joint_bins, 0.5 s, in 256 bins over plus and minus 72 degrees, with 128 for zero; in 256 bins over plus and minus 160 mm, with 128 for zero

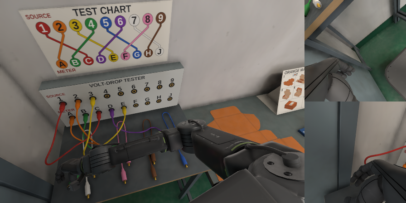R joints 44 15 -83 103 24 -43 72, 374 178 1015, -23 53 -82, 85 51 10, 29, tips 12 19 105, 20 60 105, 5 60 105, -8 34 55, -18 32 50. L joints -52 5 0 114 0 -45 0, 123 223 792, -34 6 -94, -94 4 34, 81, tips 13 10 103, 18 -89 104, 3 -90 105, -11 -90 102, -24 -88 86. Torso joints 904. Base. Head -26 47. Camera 123 -34 1574, 61 -30 -73, -43 -90 0

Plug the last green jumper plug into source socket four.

137 122 115 93 151 157 109 92 128 128 128 128 128 128 128 128 128 128 128 128 128 128 128 128 128 128 128 128 128 128 255 128 128 128 128 128 128 128 128 128 128 128 128 128 128 128 128 128 128 128 128 128
